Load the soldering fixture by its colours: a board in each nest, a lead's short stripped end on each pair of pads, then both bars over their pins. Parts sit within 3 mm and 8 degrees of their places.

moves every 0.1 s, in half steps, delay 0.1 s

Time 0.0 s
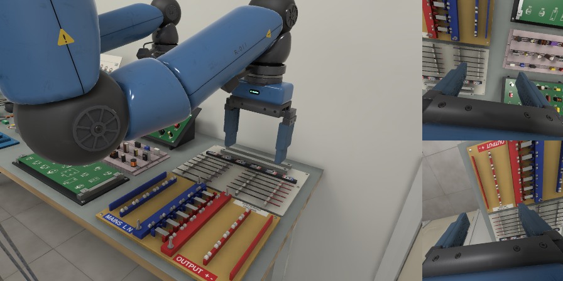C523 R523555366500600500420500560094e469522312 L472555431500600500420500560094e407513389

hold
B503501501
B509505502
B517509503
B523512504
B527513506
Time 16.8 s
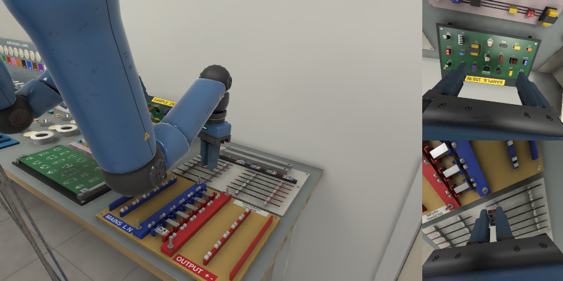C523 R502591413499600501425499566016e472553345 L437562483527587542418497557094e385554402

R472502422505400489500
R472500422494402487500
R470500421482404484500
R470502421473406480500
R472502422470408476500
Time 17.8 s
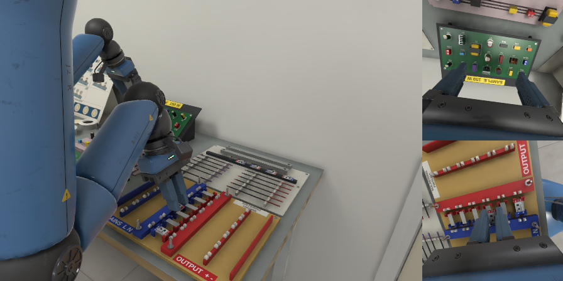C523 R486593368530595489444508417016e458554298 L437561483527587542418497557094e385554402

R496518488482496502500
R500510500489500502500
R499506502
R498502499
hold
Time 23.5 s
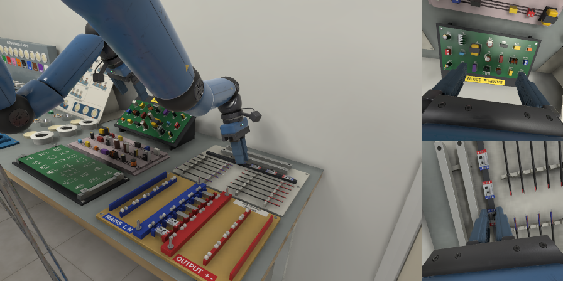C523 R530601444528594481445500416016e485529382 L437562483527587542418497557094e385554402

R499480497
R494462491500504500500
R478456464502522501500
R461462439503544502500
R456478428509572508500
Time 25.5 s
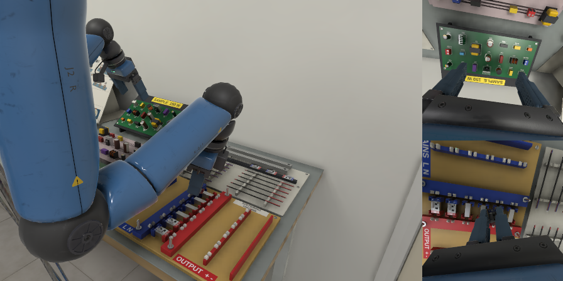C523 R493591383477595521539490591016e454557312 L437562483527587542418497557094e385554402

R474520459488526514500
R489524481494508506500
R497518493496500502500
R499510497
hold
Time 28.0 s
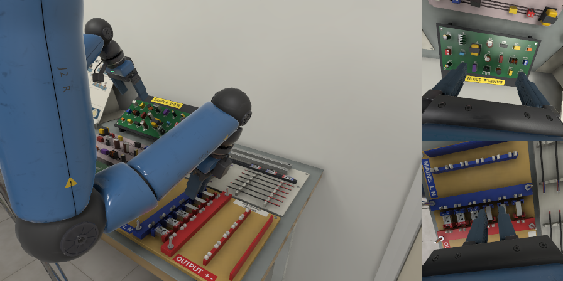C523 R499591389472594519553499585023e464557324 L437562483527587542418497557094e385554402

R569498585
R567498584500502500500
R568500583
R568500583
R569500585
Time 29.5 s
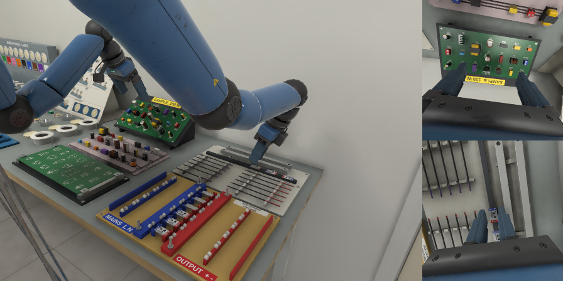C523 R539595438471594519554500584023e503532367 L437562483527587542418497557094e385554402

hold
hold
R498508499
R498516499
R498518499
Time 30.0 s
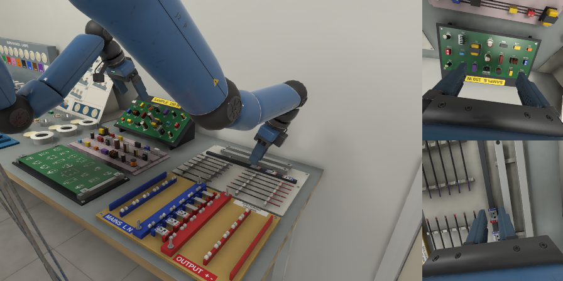C523 R538597438472594519555500584023e503532367 L437562483527587542418497557094e385554402

R500516500
R500514500
R500508500
hold
hold
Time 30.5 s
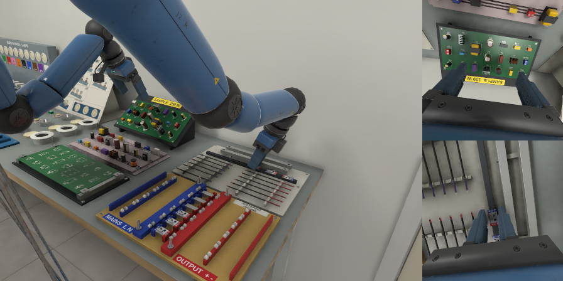C523 R538601438472594519554500584023e503532368 L437562483527587542418497557094e385554402

R500500500499500502490
hold
hold
R500498500
hold
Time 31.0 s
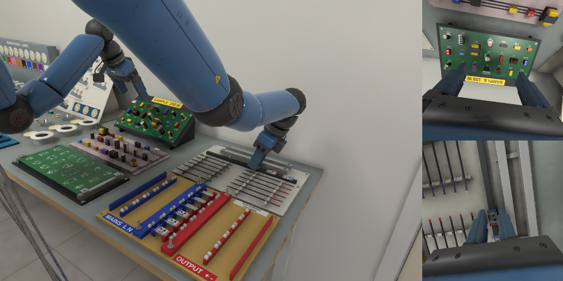C523 R538601438471594519554500584017e504531368 L437562483527587542418497557094e385554402

hold
R500496500
R498482499
R494468494
R479458474
R460456452
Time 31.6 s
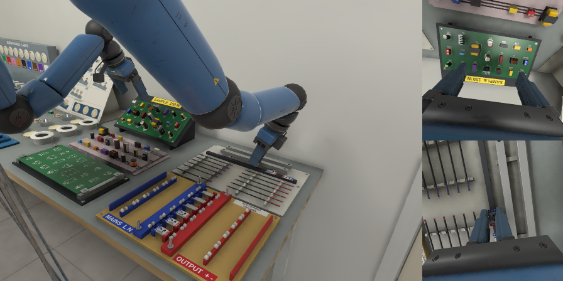C523 R538596437471594519554500584016e501535365 L437562484526587542418497557094e385554402

R446472433
R438490424500500500500
R434500421
R434502421
R434502421
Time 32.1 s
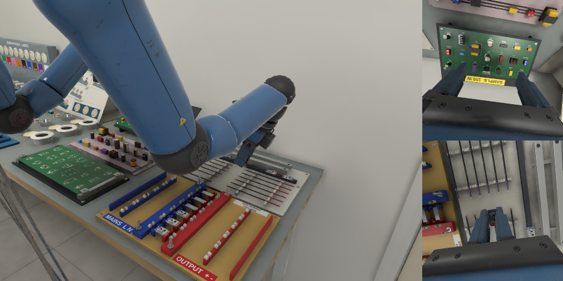C523 R522591418472594519555499584016e484550346 L437562483527587542418497557094e385554402

R434502421
R434500421
R434500421
R436502422500500500500
R437502425501500498500
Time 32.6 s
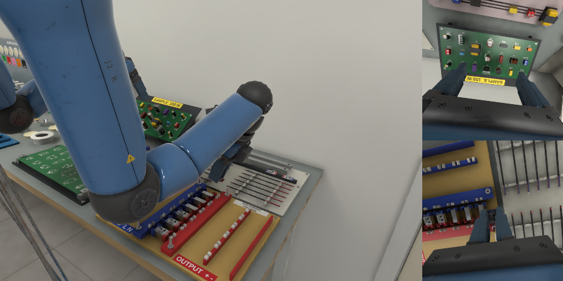C523 R504591397472594519555499584016e467557327 L437562483527587542418497557094e385554402

R444508435500500500500
R457516448
R475520469498500503500
R488522485
R498516496
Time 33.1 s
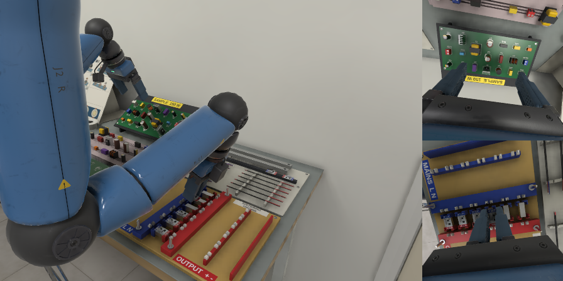C523 R493594383472594519555499583016e456557315 L437562483527587542418497557094e385554402

R500508500
R500502500
hold
hold
R500504500
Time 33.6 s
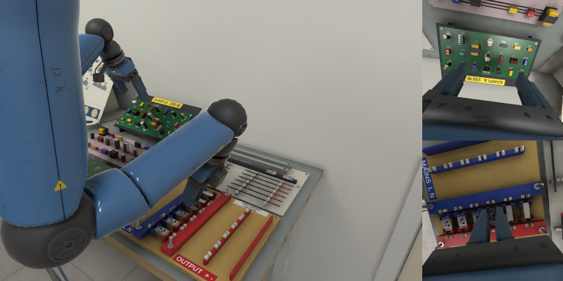C523 R493596383471594519555500583016e456557315 L437562483527587542418497557094e385554402

R499508502
R499510502500498500500
R498510499
R498508499
R500506500500500500507
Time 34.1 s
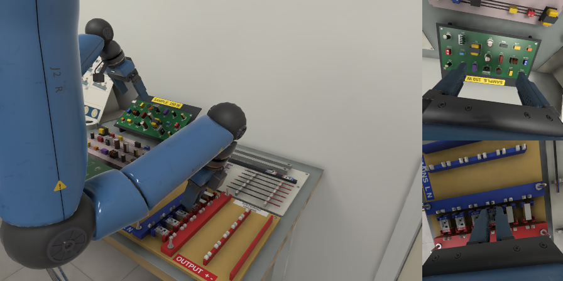C523 R492598383471594519554500584016e455557314 L437562483527587542418497557094e385554402

hold
hold
hold
hold
hold
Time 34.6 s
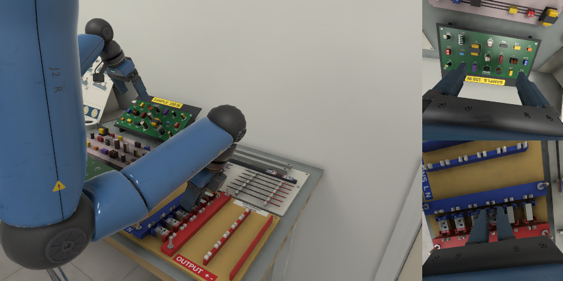C523 R492599383471594519554500584023e456557314 L437562483527587542418497557094e385554402

R500498500
R500484500
R507470504
R526464522501500498500
R549466542502500497500
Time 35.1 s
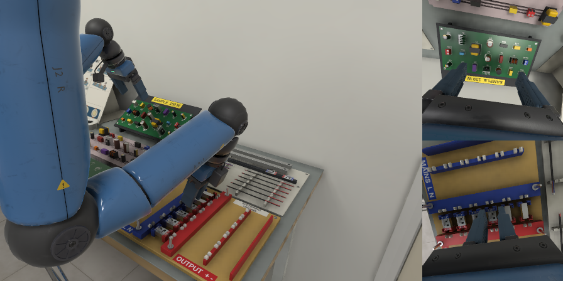C523 R495594385472594519554499584023e458557317 L437562483527587542418497557094e385554402

R567478555
R576492564
R581500567499500502500
R581500567499500502500
R579498566
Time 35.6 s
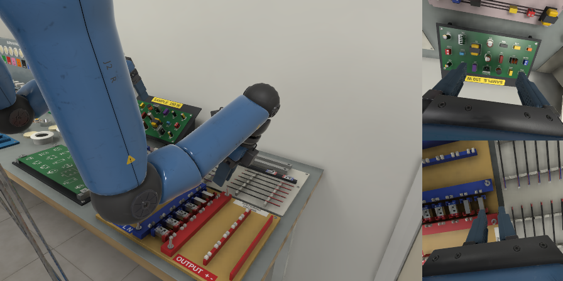C523 R515591402471594519554500584023e477555336 L437562483526587542418497557094e385554402

R577498565
R579498566
R579500566
R579500566
R576500564
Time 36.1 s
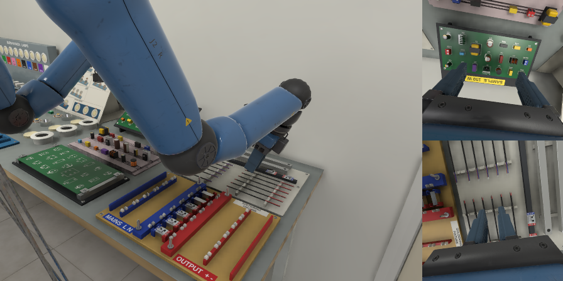C523 R537591421471594519554500584023e497543354 L437562483527587542418497557094e385554402

R567504555
R554512545
R534518529
R516518513
R505514503
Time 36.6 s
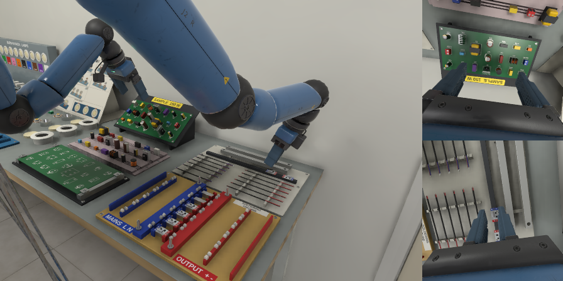C523 R549594431471594519554500584023e509530365 L437562484526587542418497557094e385554402

R500508500500502500500
hold
hold
R500510500
R500518500
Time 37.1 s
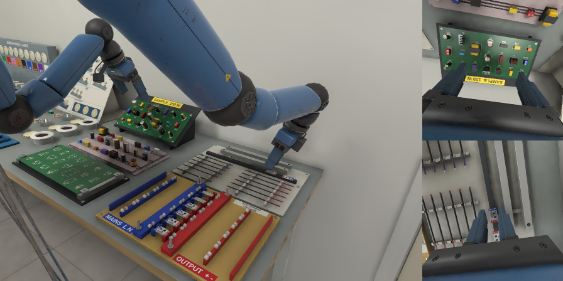C523 R549596431471594519555500584023e509529366 L437562483527587542418497557094e385554402

R498518499
R500516500
R500514500
R500508500
hold
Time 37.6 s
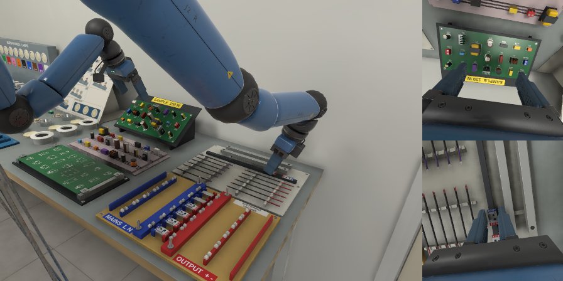C523 R549600431471594519555500584023e510528366 L437562483527587542418497557094e385554402

hold
R498500499500500500490
hold
hold
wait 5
R500496500
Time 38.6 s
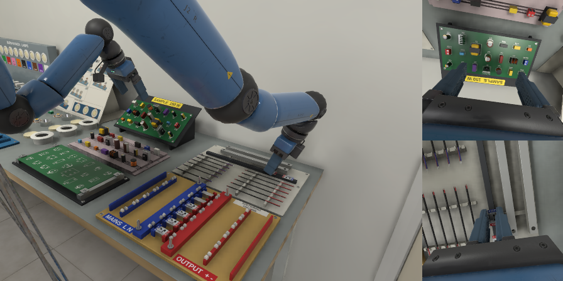C523 R549601431471594519555500584016e510528366 L437562483527587542418497557094e385554402

R498480499
R492464495
R471458479
R450460460
R432474446
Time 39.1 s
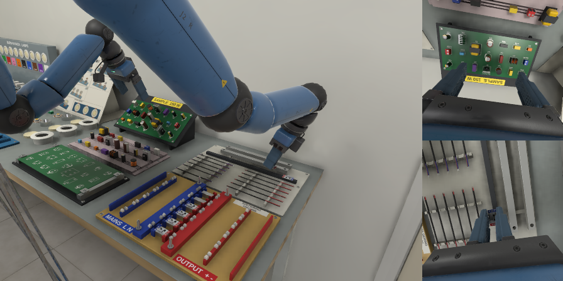C523 R547594429471594519555500584016e506534363 L437562484526587542418497557094e385554402

R419490438
R413498432
R413500432
R415502433
R415502433
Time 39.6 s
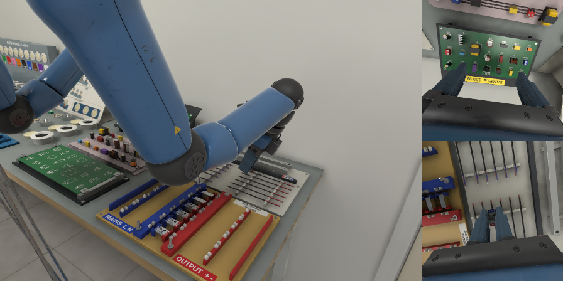C523 R526591412472594519555499583016e486550345 L437562483527587542418497557094e385554402

R413500432
R414500434
R424506441
R438514452
R459520468
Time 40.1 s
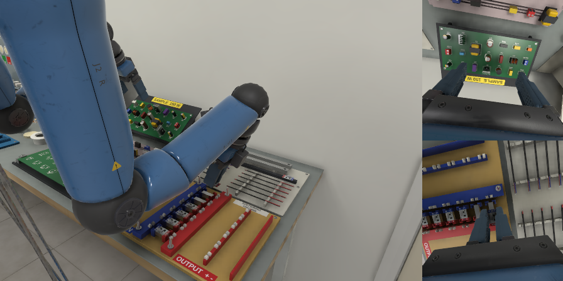C523 R501592393472594519555499583016e464557324 L437562483527587542418497557094e385554402

R479524484
R494518494
R498510499
hold
hold
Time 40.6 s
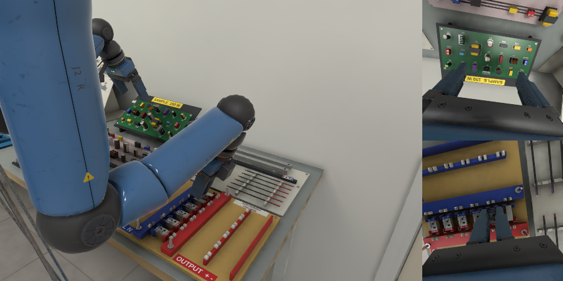C523 R497596390471594519555500584016e461557321 L437562483526587542418497557094e385554402

R500500500
hold
hold
R500502500
R500506500
R498510499
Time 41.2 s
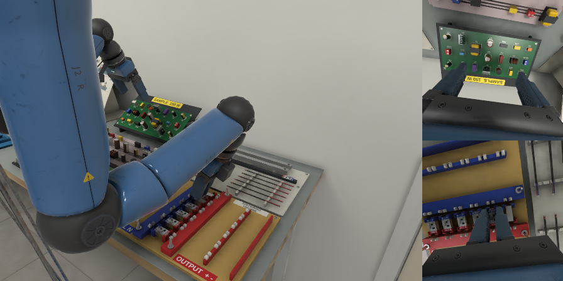C523 R497597390471594519555500584016e461557321 L437562483527587542418497557094e385554402

R498510499
R500508500
R500506500500500500507
R500504500
hold
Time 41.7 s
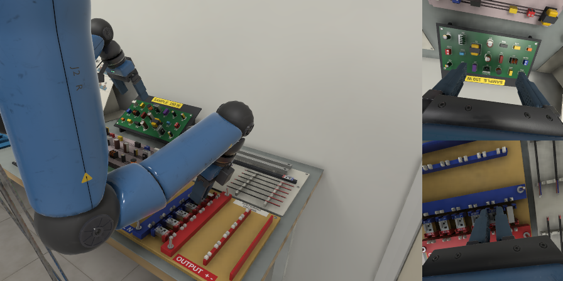C523 R497599390471594519555500584020e461557320 L437562483527587542418497557094e385554402

hold
R500498500
R502488501
R504474501
R524464511501500498500
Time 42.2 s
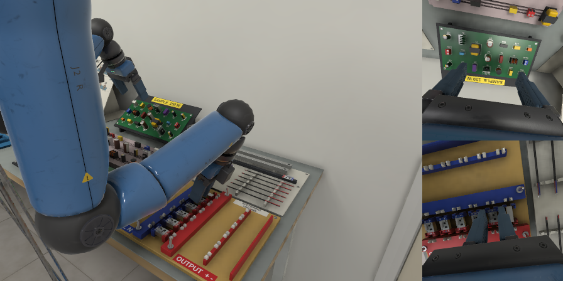C523 R497596390471594519555500584023e462557321 L437562483527587542418497557094e385554402

R547462526502500497500
R569474538
R583492545499500502500
R588500548
R588498548499500502500
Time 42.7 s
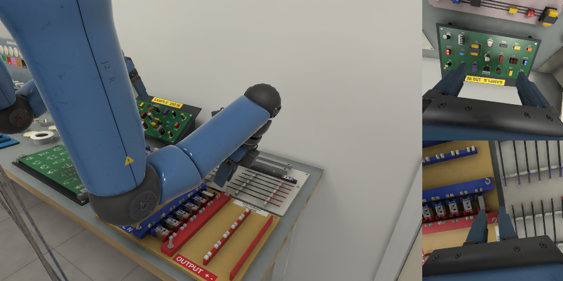C523 R516591400471594519555500584023e477555335 L437562483527587542418497557094e385554402

R589498546
R589498546
R588500548499500497500
R588500548
R588500545
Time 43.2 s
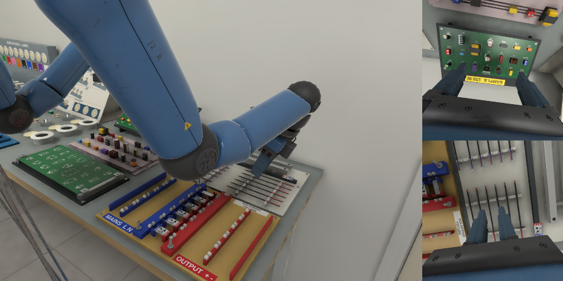C523 R538591412471594518555501584023e493547348 L437562483527587542418497557094e385554402

R586500544
R576504540
R564510534
R541516522
R520518510
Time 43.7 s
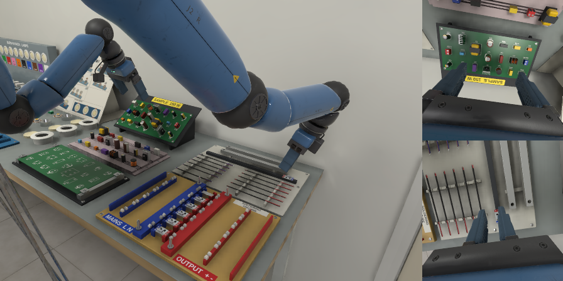C523 R559593424471594518555501584023e515526363 L437562483526587542418497557094e385554402

R507516504
R502508501
R500502500
hold
hold
R500510500
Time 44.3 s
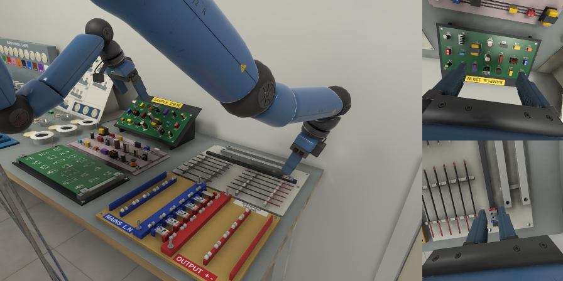C523 R560595424472594519555500584023e516525364 L437562483527587542418497557094e385554402

R500518500
R500518500
R498518499
R500512500
R500506500500500500490
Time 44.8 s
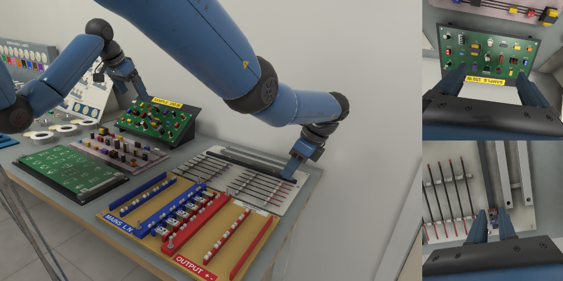C523 R560600424471594518555500584023e517523365 L437562483527587542418497557094e385554402

hold
hold
R500500500
R500498500
R498482499
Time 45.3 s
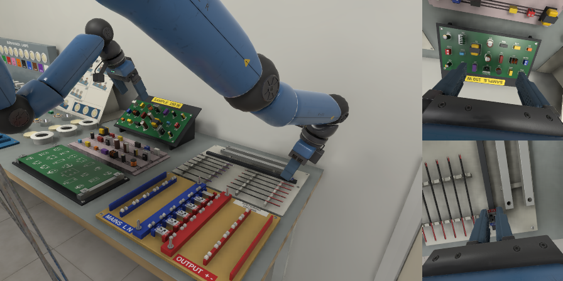C523 R560601424472594518555500584016e517522365 L437562483527587542418497557094e385554402

R492464495500496500500
R468456484501476498500
R444458473498450496500
R437474468496424488500
R443492470495406478500
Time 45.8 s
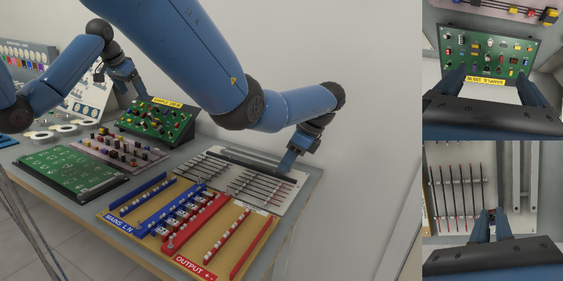C523 R552591420471595510531499595016e507533361 L437562483526587542418497557094e385554402

R446500472499398473500
R448500473504398469500
R446500472509400472500
R445500471511398479500
R445500471509396489500
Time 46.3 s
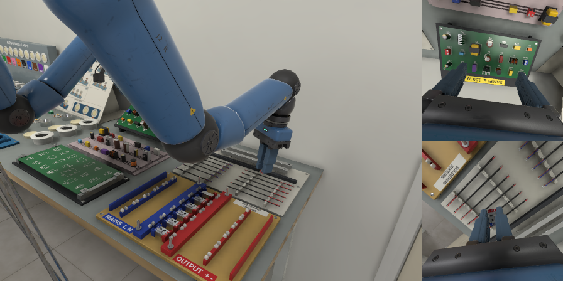C523 R539591413494600497449500586016e491545355 L437562484526587542418497557094e385554402

R446500472503396495500
R448502473494394494500
R448502473487396491500
R445500474478398490500
R446500472470402488500
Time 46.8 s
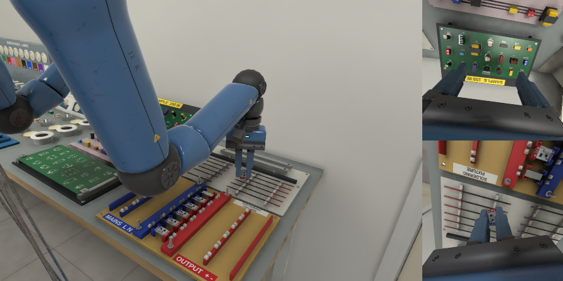C523 R523591405507600495400506494016e475554343 L437562483526587542418497557094e385554402

R448500473470402483500
R448502473474406481500
R446508472479424489500
R449514472479446499500
R465520480483470503500
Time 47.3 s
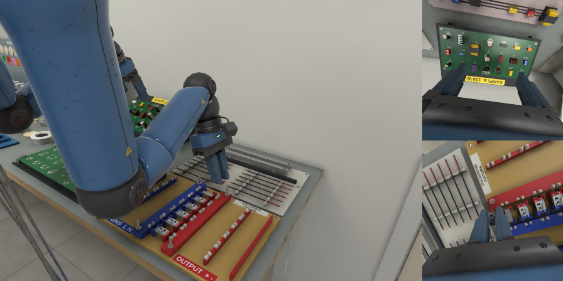C523 R508592397529595485439507421016e465557332 L437562483527587542418497557094e385554402

R482520491491490503500
R494516498496500502500
R499510502
hold
hold
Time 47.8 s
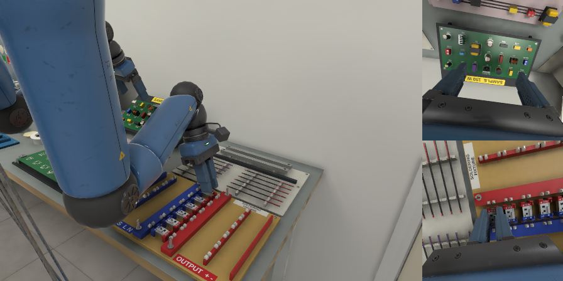C523 R504596395529594481446500416016e464557331 L437562484526587542418497557094e385554402

hold
R500502500
R500506500
R498510499
R498510499
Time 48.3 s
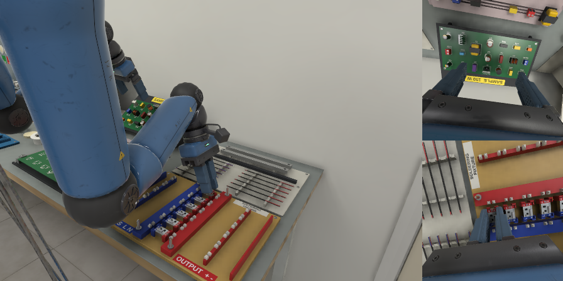C523 R504597395529594482445500416016e464557331 L437562483527587542418497557094e385554402

R501508498
R501506498500500500507
hold
hold
R500500500
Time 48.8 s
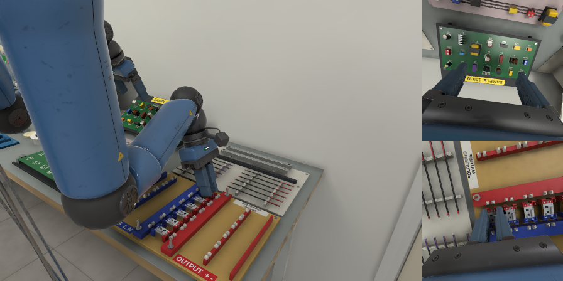C523 R504599395529594482445500416023e464557330 L437562483527587542418497557094e385554402

R500498500
R499484502
R496470509504500501500
R484464532512500508500
R472464561517500518490
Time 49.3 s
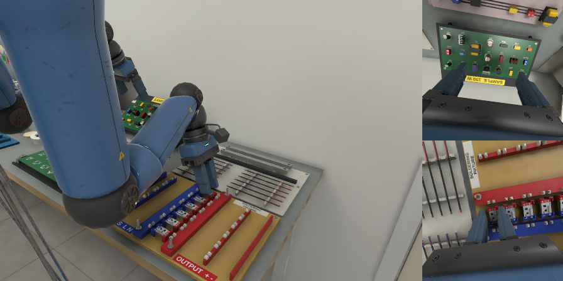C523 R504595397528595484445502416023e465557332 L437562483527587542418497557094e385554402

R464478581517500528500
R460496591517500533500
R463512579515500529500
R471520560511500524500
R483524534
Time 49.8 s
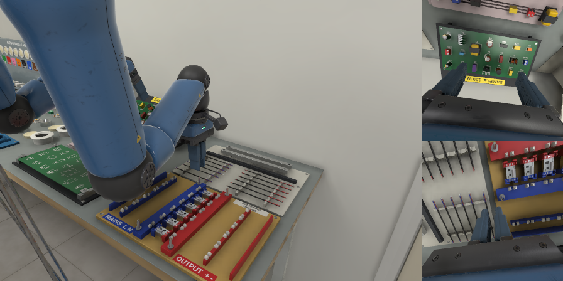C523 R495592416506600497445501416013e468554344 L437562484526587542418497557094e385554402

R493524514502500504500
R497518505
R500510500
hold
R500500500
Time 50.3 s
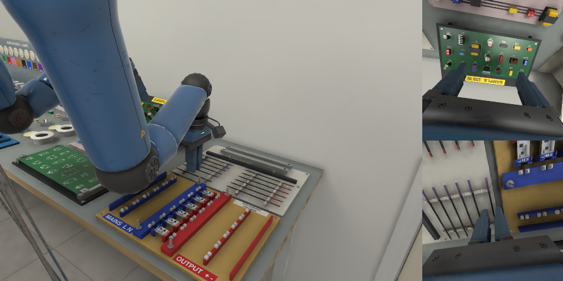C523 R492597421500600500445500416013e469553346 L437562483527587542418497557094e385554402

hold
hold
R498506499
R498514499
R498518499500498500500
R498516499
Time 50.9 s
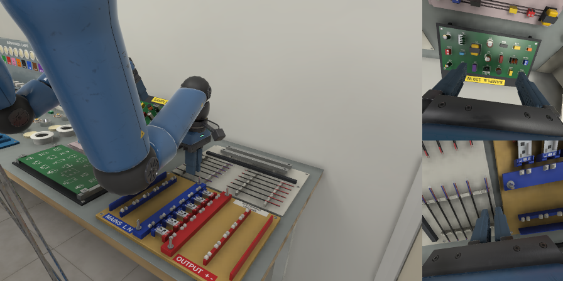C523 R492600421500600500446500416013e469553346 L437562483527587542418497557094e385554402

R498512499
R500506500500500500487
hold
hold
R500500500
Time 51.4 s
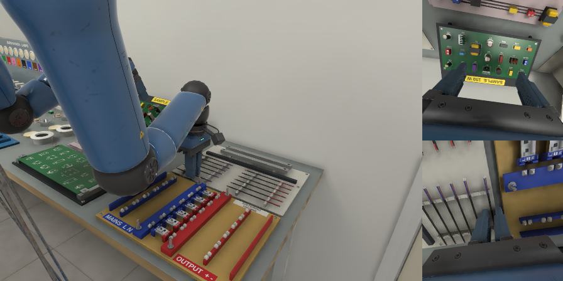C523 R492602421500600500446500416006e469554346 L437562483527587542418497557094e385554402

hold
hold
R501498498
R501486498
R498470496500504500500
R485456479500516500500
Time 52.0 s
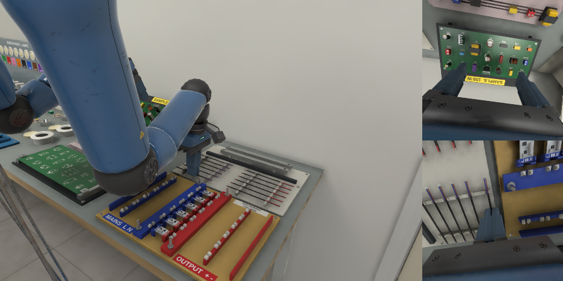C523 R492598421500600500445500417002e469554346 L437562483526587542418497557094e385554402

R475452458500532500500
R472468448500562500500
R472488448500590500500
R471498450502604501500
R471500453502606501500
